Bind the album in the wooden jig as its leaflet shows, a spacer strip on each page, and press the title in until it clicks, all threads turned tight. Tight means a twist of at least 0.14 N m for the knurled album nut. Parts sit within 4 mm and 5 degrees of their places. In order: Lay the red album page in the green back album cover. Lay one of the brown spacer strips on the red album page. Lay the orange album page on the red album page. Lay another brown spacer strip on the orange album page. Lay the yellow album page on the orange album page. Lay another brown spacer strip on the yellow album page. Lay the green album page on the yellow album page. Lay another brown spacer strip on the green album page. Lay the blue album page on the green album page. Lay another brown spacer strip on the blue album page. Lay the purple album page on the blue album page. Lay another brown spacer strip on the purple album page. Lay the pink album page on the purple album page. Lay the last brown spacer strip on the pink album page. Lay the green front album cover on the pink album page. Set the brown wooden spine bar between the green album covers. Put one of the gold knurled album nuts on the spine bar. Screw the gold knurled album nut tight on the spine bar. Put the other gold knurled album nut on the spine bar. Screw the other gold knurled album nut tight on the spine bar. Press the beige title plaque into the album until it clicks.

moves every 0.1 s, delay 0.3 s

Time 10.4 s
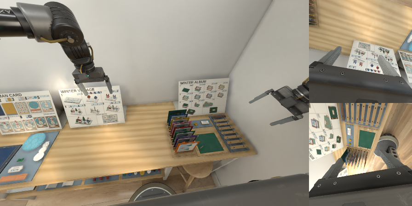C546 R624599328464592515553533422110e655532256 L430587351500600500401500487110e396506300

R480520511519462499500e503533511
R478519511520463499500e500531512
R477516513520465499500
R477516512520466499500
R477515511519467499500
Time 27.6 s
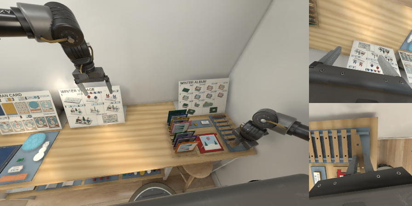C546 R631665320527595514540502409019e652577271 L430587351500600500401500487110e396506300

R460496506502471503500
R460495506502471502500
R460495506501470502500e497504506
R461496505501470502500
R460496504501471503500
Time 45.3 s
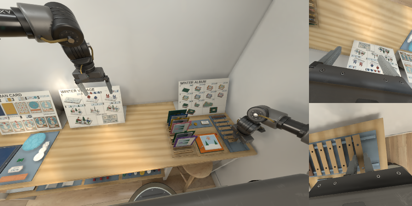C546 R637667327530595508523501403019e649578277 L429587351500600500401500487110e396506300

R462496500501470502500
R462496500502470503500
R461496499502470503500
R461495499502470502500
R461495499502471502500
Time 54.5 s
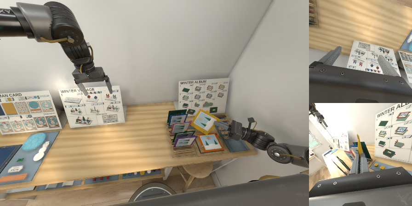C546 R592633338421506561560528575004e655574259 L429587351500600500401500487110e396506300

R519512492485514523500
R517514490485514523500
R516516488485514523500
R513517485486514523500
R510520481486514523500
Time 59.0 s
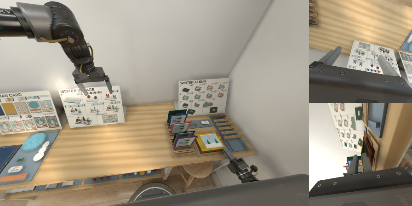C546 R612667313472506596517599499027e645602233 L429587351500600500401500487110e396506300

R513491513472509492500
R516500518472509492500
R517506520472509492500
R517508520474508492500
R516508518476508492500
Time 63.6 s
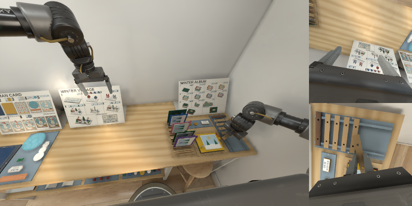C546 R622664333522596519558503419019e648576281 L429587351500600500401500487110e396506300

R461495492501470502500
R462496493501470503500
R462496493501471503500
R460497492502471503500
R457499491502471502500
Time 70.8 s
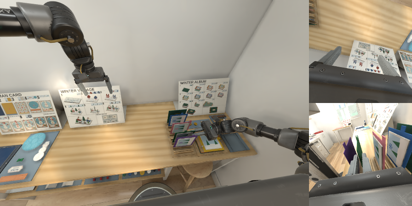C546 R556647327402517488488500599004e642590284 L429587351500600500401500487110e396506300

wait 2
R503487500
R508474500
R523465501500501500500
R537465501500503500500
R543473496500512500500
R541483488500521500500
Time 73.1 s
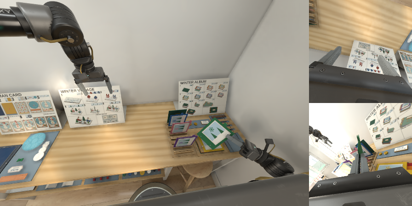C546 R603636319433497574559560555004e655579253 L429587351500600500401500487110e396506300

R506522498486514522500e491525476
R502522497487512519500e491522477
R499522496489510517500
R496524495489510517500
R495527495488511518500
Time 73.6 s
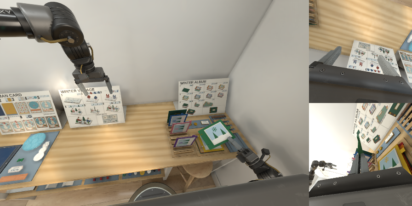C546 R607646319454495589538589524004e651591243 L429587351500600500401500487110e396506300

R496524497491509514500
R497518498494505508500
R498511499497502503500
R500505500
R500502500
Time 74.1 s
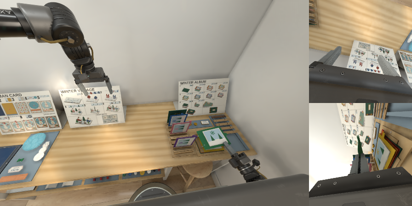C546 R606658317470501595514599503004e646601237 L429587351500600500401500487110e396506300

R500500500500500501500
hold
hold
hold
R499502500501500500500
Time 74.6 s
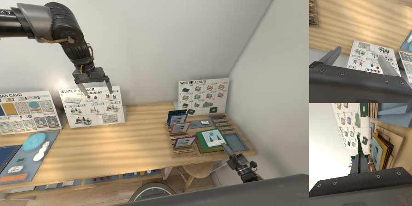C546 R606660317471502596512599501004e645602236 L429587351500600500401500487110e396506300

R499504500502500500500
R499505500
R500505500
R500505500
R500506500
R500504500500500499500
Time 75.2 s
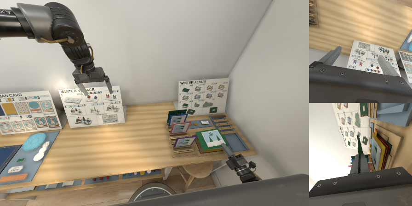C546 R605662317471501596512599503004e644604236 L429587351500600500401500487110e396506300

R500501500
hold
hold
hold
R500505500
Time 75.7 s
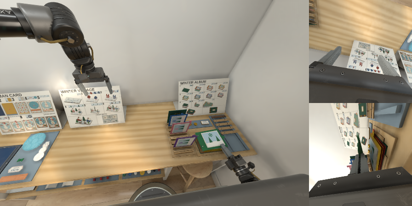C546 R606663317471501596513599503004e643606235 L429587351500600500401500487110e396506300

R500510500500500498500
R499512500
R499511500500500498510
R499507500
R500503500500500499500
hold
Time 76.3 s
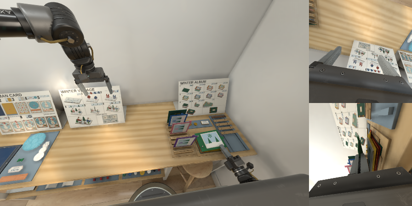C546 R605668317471501596515599503005e640609235 L429587351500600500401500487110e396506300

R501500499
R509499494
R518498488499500500513
R522492485495501498500
R521484487490504497500
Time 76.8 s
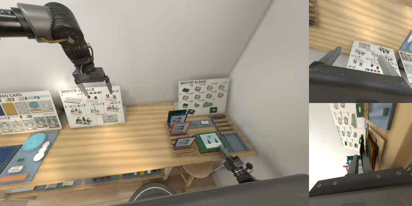C546 R607668316471502596516599503014e640609234 L429587351500600500401500487110e396506300

R517476494483507495500
R513473501477508493500
R511480511473509492500
R512492518472509492500
R515502525472509492500
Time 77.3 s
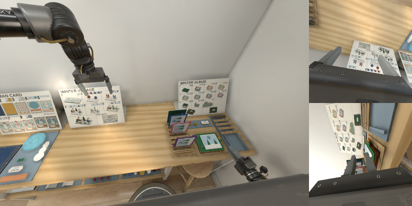C546 R616660312480524595521596480027e652587239 L429587351500600500401500487110e396506300

R517508527472509492500
R516509526475508492500
R515507522478508493500
R513507520480507494500
R513506518481506494500
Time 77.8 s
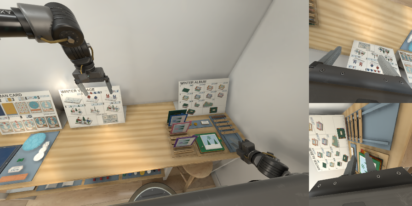C546 R623661324499566575526572436027e657563257 L429587351500600500401500487110e396506300

R513506516482505495500
R513505515483506495500
R513506516482506495500
R513507517480507494500e485555522
R512507517479507494500e477556536
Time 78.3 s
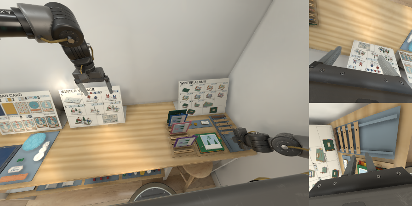C546 R630663333513585551524547415027e657565260 L429587351500600500401500487110e396506300

R511507517480506494500
R510509515480506495500e470535549
R509510513482505495500e473513552
R507508510486504496500e480498544
R506505506490503496500e487492531
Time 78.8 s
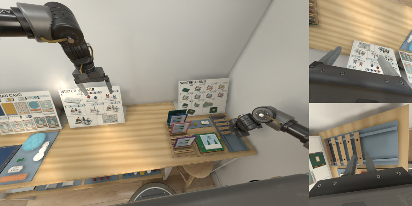C546 R636666342526595520516516403027e646587276 L429587351500600500401500487110e396506300

R504503502e492494518
R502501501497501499500e496496509
hold
hold
hold
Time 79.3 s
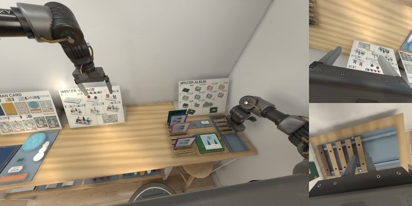C546 R639669345531595504512500401027e640586290 L430587351500600500401500487110e396506300

R500502500
R500510500e499501501
R500518500e498502502
R500519500e498503502
R500515500
R500509500
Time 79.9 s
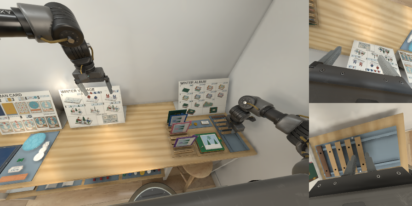C546 R639672345531595503512500401027e639586291 L429587351500600500401500487110e396506300

R499505500501500500473
hold
hold
hold
R500498500
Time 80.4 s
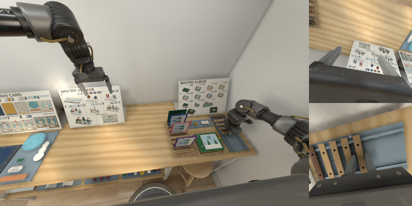C546 R639677345531595504512500401020e639587291 L429587351500600500401500487110e396506300

R500487500
R498475500500498500500e506482502
R490470496500491500500e510475499
R481473492500483501500e512474495
R472482488501477502500e512478491
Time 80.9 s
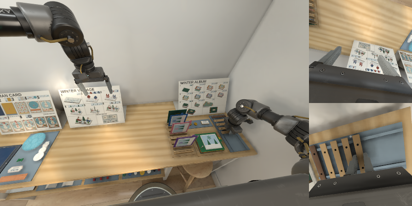C546 R639672345531595504513501401019e640584291 L429587351500600500401500487110e396506300

R467490487501473502500
R464495486501471502500
R463496487501470503500
R463496487501470503500
R463496486501471503500
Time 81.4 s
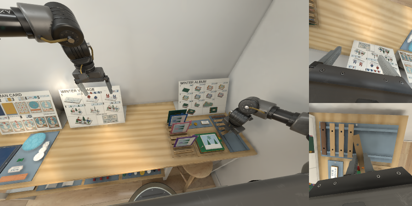C546 R625664340525595517550503413019e646575287 L429587351500600500401500487110e396506300

R463496486502470502500
R463496486502470502500
R463496485502470503500
R462496485501470503500
R460497485501470503500
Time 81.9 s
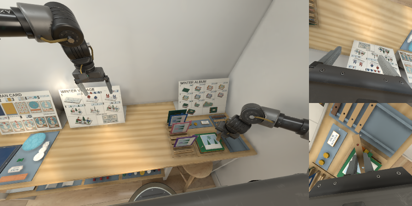C546 R607662333510595528586506449019e648574282 L429587351500600500401500487110e396506300

R458499486501471502500
R455503488501474502500
R455507490501478502500
R466508494501486501500
R479506497501492501500
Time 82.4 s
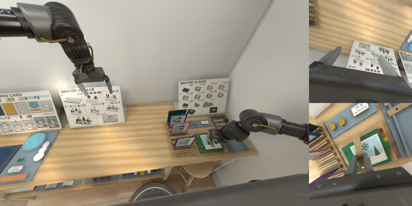C546 R586661326491595530599511497019e647577282 L429587351500600500401500487110e396506300

R490503498500496501500
R495501499
hold
hold
hold
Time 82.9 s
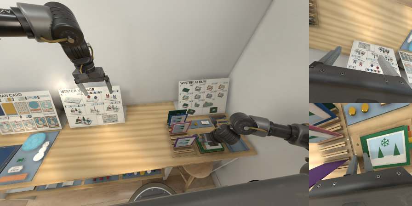C546 R576664324485594529599512512019e644582286 L429587351500600500401500487110e396506300

R500501499
R501504499
R501506499
R500506499
R500505500
R500506500
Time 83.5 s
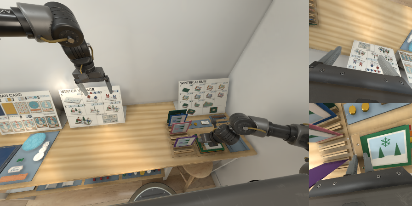C546 R576665324485594529599512512019e644583285 L429587351500600500401500487110e396506300

R500505500
hold
hold
hold
R500504500
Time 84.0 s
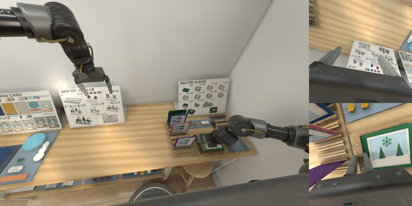C546 R576668324485594529599512512019e644584285 L429587351500600500401500487110e396506300

R500509500
R500512500
R500511499500500499510
R500506500500500500507
R500502500
R500500500500500500500
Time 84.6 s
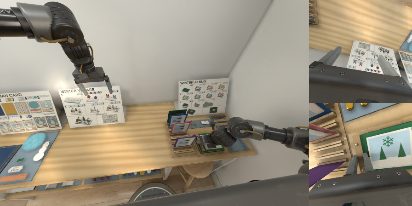C546 R576672324485595529599512512019e643586284 L429587351500600500401500487110e396506300

R500498500500499500496
R504488501502496502500
R509477503504493505500
R510470509508487509500
R506470516512481512500
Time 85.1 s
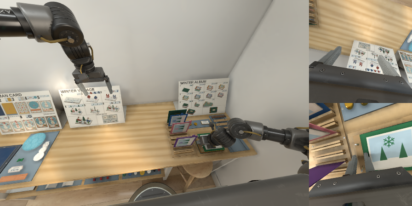C546 R577671324484594529598513514022e644585283 L429587351500600500401500487110e396506300

R502474523514478514500
R498480526515477515500
R496485527515477515500
R495487527515477515500
R495487526514477515500
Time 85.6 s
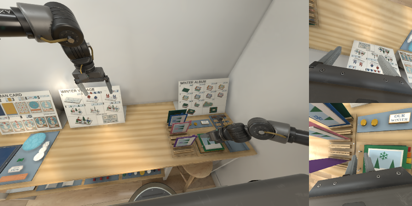C546 R579658333456582537585525546022e653572272 L429587351500600500401500487110e396506300

R494487525514477515500
R494487525514477516500
R494488524514477515500
R492488522514478515500
R489489521514478515500
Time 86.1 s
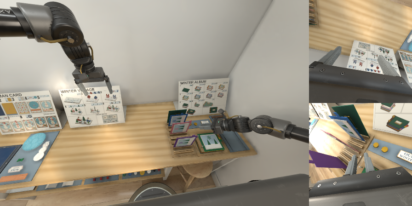C546 R576652346424558530552527581022e651576275 L429587351500600500401500487110e396506300

R485492519513477515500
R481493518513477514500
R478495517513479514500
R478496514512481512500
R483498509509486509500
